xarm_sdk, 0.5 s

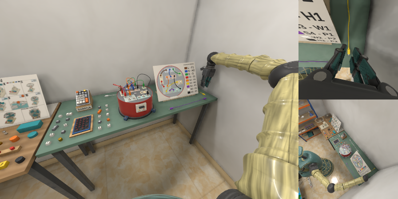R 771 -768 96, -1 0 -100, -19 -98 0, 21. Base. Head -18 34. Camera 135 -30 495, 79 -25 -56, -31 -95 0
arm.set_servo_cartesian([771.4, -768.0, 96.0, -179.9, 0.9, -11.2])
arm.set_gripper_position(159)
base.move(0.0, 0.0, 0.0)
head.move(-18.0, 34.0)

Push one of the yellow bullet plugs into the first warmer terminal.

arm.set_servo_cartesian([777.6, -775.2, 39.9, -180.4, 0.5, -11.9])
base.move(0.1, 0.0, 0.0)
